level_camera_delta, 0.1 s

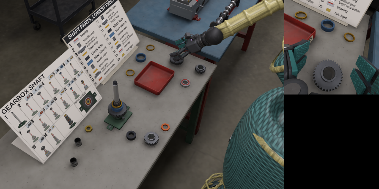R 180 1139 1240, -73 64 24, 32 1 95, 94. Base. Camera 1223, 0 77 64, 100 0 0

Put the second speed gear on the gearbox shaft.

R504500506500500500500 B500500500
